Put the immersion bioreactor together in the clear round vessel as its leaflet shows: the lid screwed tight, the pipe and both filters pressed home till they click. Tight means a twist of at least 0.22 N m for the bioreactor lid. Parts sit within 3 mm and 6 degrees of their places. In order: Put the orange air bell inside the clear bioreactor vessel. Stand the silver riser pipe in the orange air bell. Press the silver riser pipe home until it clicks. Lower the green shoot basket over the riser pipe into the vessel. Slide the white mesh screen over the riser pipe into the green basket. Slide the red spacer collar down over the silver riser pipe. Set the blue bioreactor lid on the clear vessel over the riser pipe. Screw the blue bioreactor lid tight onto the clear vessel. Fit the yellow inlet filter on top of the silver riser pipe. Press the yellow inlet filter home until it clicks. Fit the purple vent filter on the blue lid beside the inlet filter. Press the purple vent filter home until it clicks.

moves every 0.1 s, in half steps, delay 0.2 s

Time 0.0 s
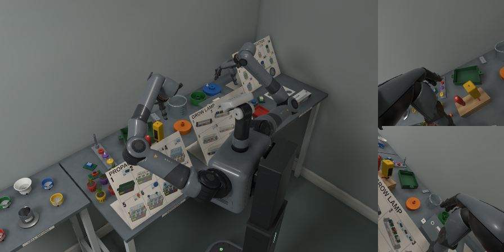C539 R546745656501600500415500553096t517487622i529606624m506607625r482607621e623757609 L456744581500600500584500445096t517513622i529394623m506393625r482393621e447713484

hold
R500496500 L500496500
R500486500e500486500 L500486500e500486500
R500472500e501472498 L500472500e500472500
R501460498e500462500 L501460498e500462500
R501452498e498456503 L501452498e502458501
R501450498e498456503 L501452498e502456501
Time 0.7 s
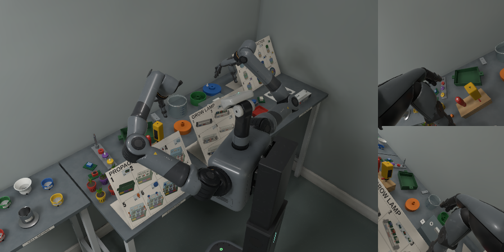C539 R546740656500600500415501553096t517487622i529606624m506607625r482607621e623754609 L456739581500600500584500445096t517513622i529394623m506393625r482393621e447710484

R500458500e499458502 L500458500e500458500
R497458501e500458500 L500458500e500458500
R498458499e500458500 L500458500e500458500
R501458498e500460500 L500460500e500458500
R501462498e501460498 L500462500e500460500
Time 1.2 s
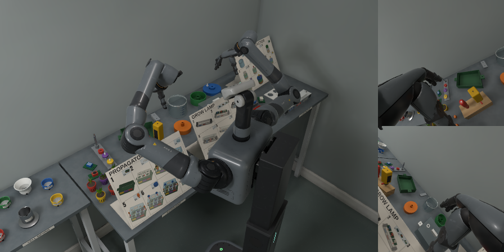C539 R546727656501600500415501553096t517487622i529606624m506607625r482607621e623742610 L456727581500600500584500445096t517513622i529394623m506393625r482393621e447698485

R500460500e500460500 L501460498e500462500
R500462500e500462500 L500462500e500462500
R500462500e500462500 L498462499e500462500
R500462500e500462500 L498462499e500462500
R500466500e501464498 L500466500e498464499
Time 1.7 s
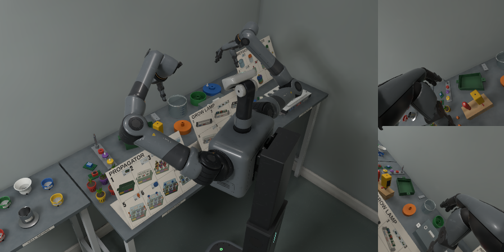C539 R546717656501600500415501553096t517487622i529606624m506607625r482607621e623731610 L456716581500600500584500445096t517513622i529394623m506393625r482393621e447687485

R500474500e503468495 L501474498e497466498
hold
L500498500
R500500500
hold
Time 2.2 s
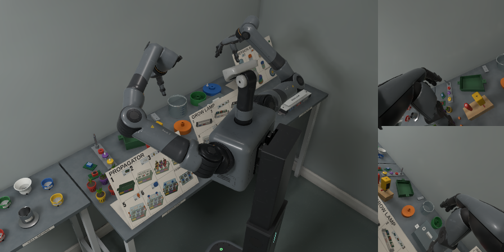C539 R546710656500600500415500553096t517487622i529606623m506607625r482607621e623722609 L456709581500600500584500445096t517513622i529394623m506393625r482393621e447678484

hold
hold
R499498497
R494500498
R487502499499498502500e490504508
R479504499495496504500e486510510
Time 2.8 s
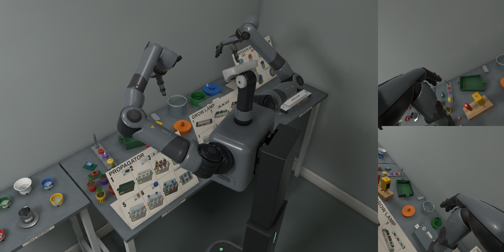C539 R546710656500600500415500553096t517487622i529606623m506607625r482607621e623723609 L456709581500600500584500445096t517513622i529394623m506393625r482393621e447678484

R472506499495494504500e481506514
R466508498497492505500e478510517
R458506495496492507500e474512519
R450504492493490507500e470510521
R445504489494488506500e467510522
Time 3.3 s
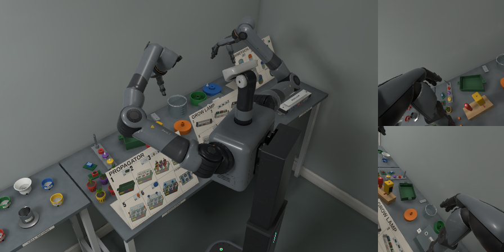C539 R540712655498600497413500549096t517487622i529606623m506607625r482607621e619725612 L456709581500600500584500445096t517513622i529394623m506393625r482393621e447678484

R438502487494488506500e463508524
R432500483494486506500e454508528
R427498480494484506500e449504529
R423494475496484507500e447498528
R422490470497484505500e445494527
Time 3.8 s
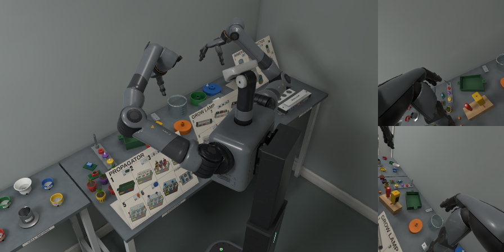C539 R524712652493599490408498540096t517487622i529606623m506607625r482607621e609726619 L456709581500600500584500445096t517513622i529394623m506393625r482393621e447678484

R423486465498484503500e446488525
R424482464498484503500e446486522
R426480460501484503500e444480521
R428478457502484501500e445476520
R431476456503486499500
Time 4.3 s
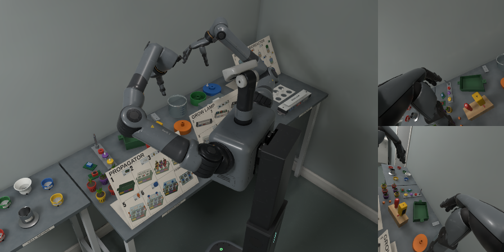C539 R503710643492599485403496525096t517487622i529606623m506607625r482607621e594723626 L456709581500600500584500445096t517513622i529394623m506393625r482393621e447678484

R437474458504488500500
R444474458506490499500e456462510
R450474459506490499500e462458507 Le498496499
R455474462507492500500e467460503
R461476464508494498500e468462501
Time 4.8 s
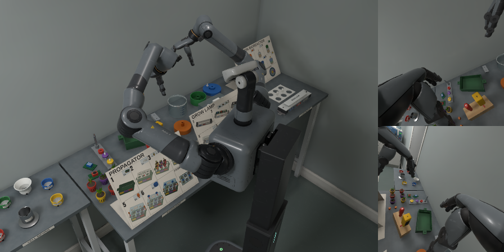C539 R485703632496599488401497512096t517487622i529606623m506607625r482607621e579715630 L456709581500600500584500445096t517513622i529394623m506393625r482393621e447678484

R465476469508494498500e472462499
R470478472506496499500e478466498
R476480475506498499500e483466497
R481482481506498499500e486470496
R486484484506498499500e493474496
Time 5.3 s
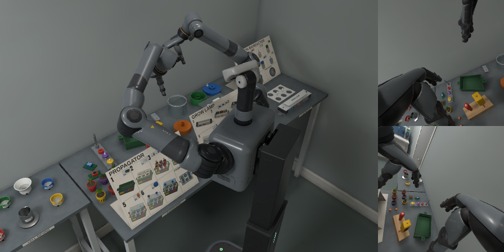C539 R475697623499600495400499506096t517487622i529606623m506607625r482607621e571704631 L456709581500600500584500445096t517513622i529394623m506393625r482393621e447678484

R490488486504498500500e490478496
R492490490504500500500e495484497
R494494494e497490498
R497496498e498494499
hold
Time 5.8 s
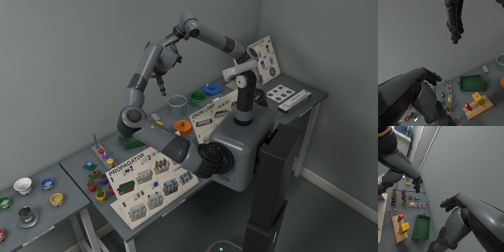C539 R471693619500600499400500505096t517487622i529606623m506607625r482607621e568697629 L456709581500600500584500445096t517513622i529394623m506393625r482393621e447678484

hold
hold
B500500498
B500500492
B500500484
B500500475
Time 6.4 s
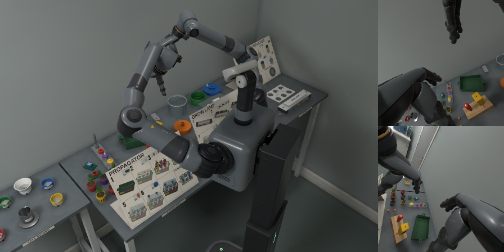C539 R471693619500600500400500505096t517487622i529606623m506607625r482607621e568696629 L456709581500600500584500445096t517513622i529394623m506393625r482393621e447678485

R505500503 B500500468
B500500461
L504500502 B500500455
R502498501 B500500449
B500500443
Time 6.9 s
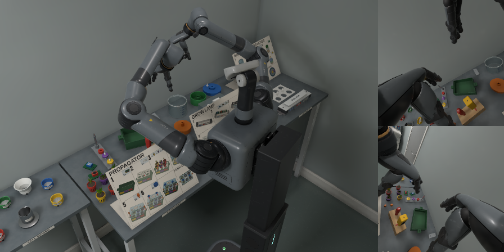C539 R485693628500600500401500517096t517487622i529606623m506607625r482607621e580696628 L466709592500600500577500436096t517513622i529394623m506393625r482393621e446678495

L502498501 B500500438
R503500499 B500500432
B500500428
B500500424
B500500422
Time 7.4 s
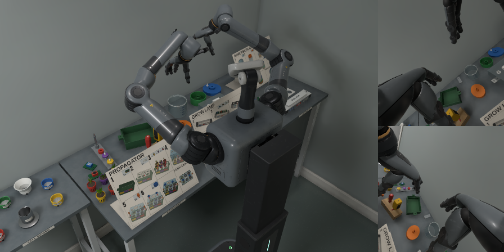C539 R516693642500600500408500539096t517487622i529606623m506607625r482607621e608696620 L490709611500600500560500420096t517513622i529394623m506393625r482393621e448678521

R502498498 L502500498 B500500420
B500500418
B500500416
B500500417
B500500418
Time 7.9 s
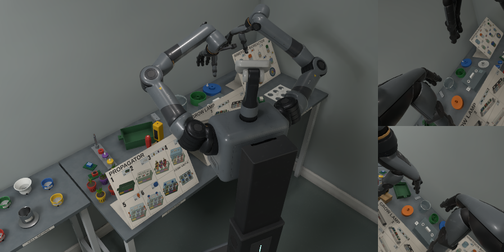C539 R561693648500600500424500565096t517487622i529606623m506607625r482607621e641696599 L526709627500600499533499406096t517513622i529394623m506393625r482393621e459678553

B500500419
B500500420
B500500424
B500500428
B500500432
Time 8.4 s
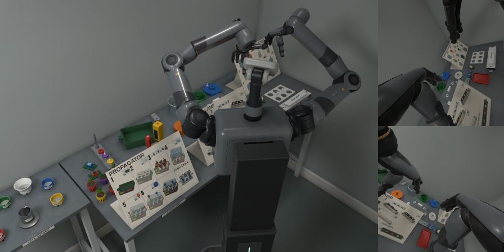C539 R606693640499600500447500585096t517487622i529606623m506607625r482607621e668696569 L567709630500600500503500400096t517513622i529394623m506393625r482393621e480678580

B500500437
B500500442
B500500448
L496500501 B500500455
R496500501 B500500462
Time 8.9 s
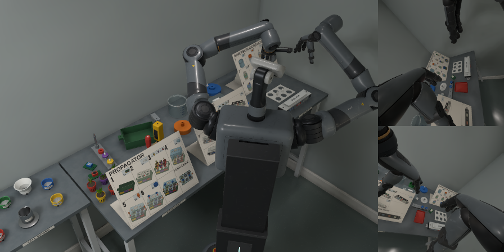C539 R639693624499600500470500595096t517487622i529606623m506607625r482607621e681696539 L598709624500600500478500402096t517513622i529394623m506393625r482393621e503678598

B500500469
B500500476
B500500484
R497498503 L496500501 B500500491
B502500497
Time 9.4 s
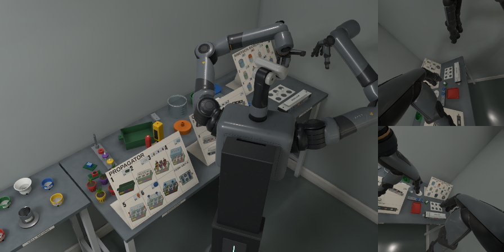C539 R653693613499600500482500598096t517487622i529606623m506607625r482607621e686696521 L613709618500600500466500406096t517513622i529394623m506393625r482393621e516678604

B510500500
B521500501
B533500501
R506508514 B542500500
B550500500
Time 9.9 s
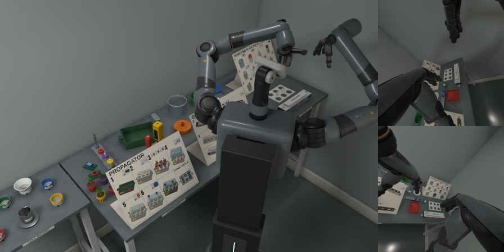C539 R655692616500600501483499598096t517487622i529606623m506607625r482607621e687696524 L615708622500600500465500406096t517513622i529394623m506393625r482393621e519678609

B555500500
B558500500
B558500500
B556500500
B551500500
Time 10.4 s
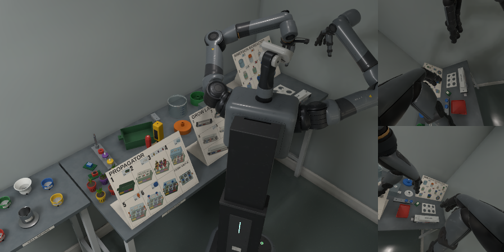C539 R666693645500600500483500598096t517487622i529606623m506607625r482607621e697696550 L626709651500600500465500406096t517513622i529394623m506393625r482393621e529678635

B543500500
B534500499
B524500499
L496494487 B512500500
B502500504
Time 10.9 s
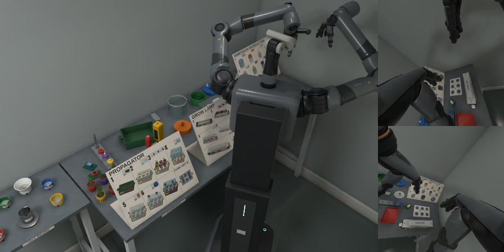C539 R675693669499600500483500598096t517487622i529606623m506607625r482607621e706696575 L635710675500600499465499406096t517513622i529394623m506393625r482393621e537678660

B499500513
B499500526
R497500503 L496500504 B500500540
R497502511499498499500 B500500552
R494502511 B501500561
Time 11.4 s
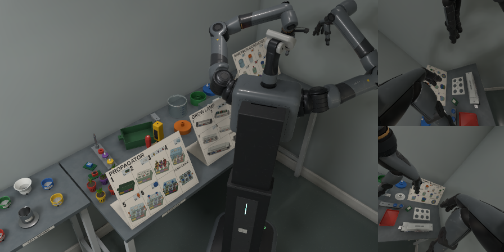C539 R669692673499600501478499598096t517487622i529606623m506607625r482607621e706696582 L629709677500600500470500405096t517513622i529394623m506393625r482393621e535678661

L494500502 B501500567
B500500571
B499500574
B500500576
B500500574
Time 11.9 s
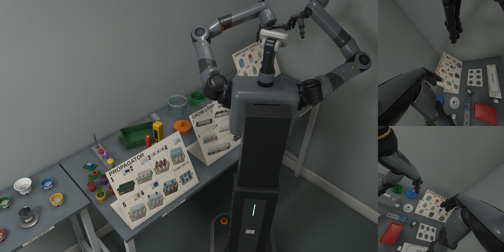C539 R638693693500600500454500589096t517487622i529606623m506607625r482607621e697696611 L598709687500600499494499400096t517513622i529394623m506393625r482393621e512678648

B500500570
B500500564
B500500556
B500500545
B500500533
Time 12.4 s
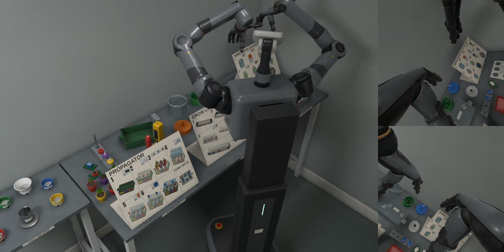C539 R600693704500600500432500573096t517487622i529606623m506607625r482607621e678696641 L563709688500600499521499402096t517513622i529394623m506393625r482393621e490678627

R506500499 B500500521
L506500501 B500500508
R506500501
L504500501
hold
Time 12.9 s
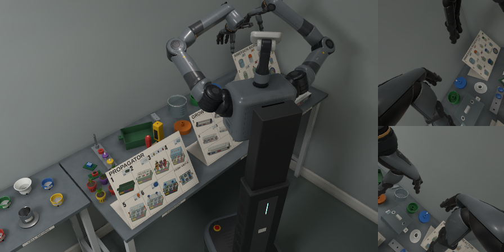C539 R586693705500600500426500567096t517487622i529606623m506607625r482607621e668696652 L551709685500600500530500404096t517513622i529394623m506393625r482393621e483678616

R500500498500502500500
hold
hold
hold
hold
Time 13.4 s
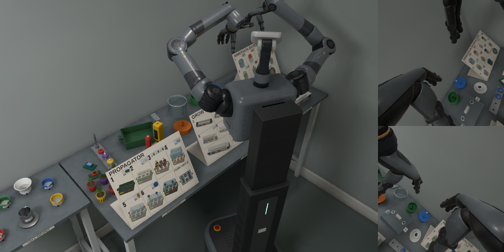C539 R587693705500600500426500568096t517487622i529606623m506607625r482607621e668696651 L552709685500600500529500404096t517513622i529394623m506393625r482393621e483678617

hold
Lr501507501
Lr503532498
Lr505561475
Lr504558450
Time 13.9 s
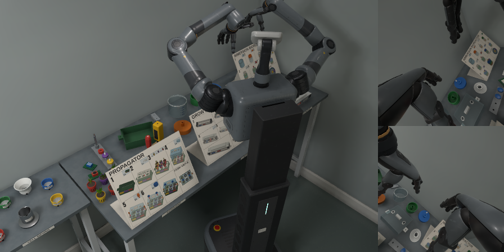C539 R587693705500600500426500568096t517487622i529606623m506607625r482607621e668696651 L552709685500600500529500404096t517513622i529394623m506393625r482397622e483678617

Lr502535452
hold
hold
Lr500500495
L492510497500496500500t500495501i500504501m500505500r500499496
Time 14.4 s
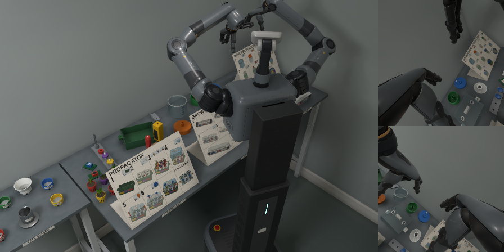C539 R587693705500600500426500568096t517487622i529606623m506607625r482607621e668696651 L552709685500600500529500404096t517513622i529394623m506393625r487461571e483678617

L477530491500490500500t500490502i499510501m500511500
L461550483500484500500t500487502i499511501m500512500
L451564480500478500500t500488501i499512500m500512500
L445572477500476500500i499511500m500512500
L442578475500474500500i499512500m500512500
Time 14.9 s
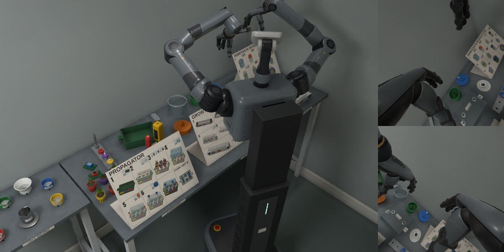C539 R587693705500600500426500568096t517487622i529606623m506607625r482607621e668696651 L546717683500600500538500408083t517503624i528405625m506404625r487460567e479680615

L440580476500474500500i499512500m500512500
L440580476500474500500t500498498i499512500m500512500
L440580476500474500500t500493499i499506500m500510500
L440580476498472502500t500490500i500505500m500505500
L440580474498472502500t500489500i500503500m500503500
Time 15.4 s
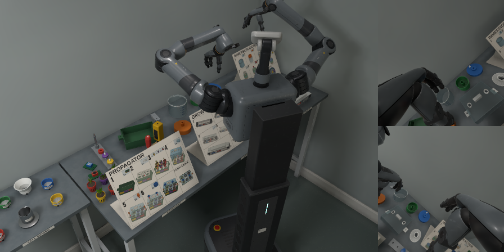C539 R587693705500600500426500568096t517487622i529606623m506607625r482607621e668696651 L530739676501600500560500420057t517496624i526423625m506422625r487460567e469687609

L440580476500474500500t500488500i500503500
L442580475500474500500t500491499i500506499m500506499r500500499
L440582474500474500500t499500500i500501500m500501500r500500499
L438580476500474500500t500498500r500501500
L440580476500472500500r500500501
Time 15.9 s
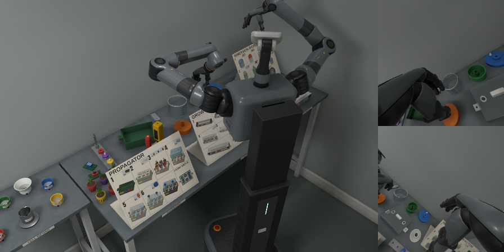C539 R587693705500600500426500568096t517487622i529606623m506607625r482607621e668696651 L513761669500600500578500438035t517480623i526429624m506429624r487460566e462695603

L440580476500472502500
L440582474500474502500
L442580475500474500500
L442580475500474500500
L449582478500474500500
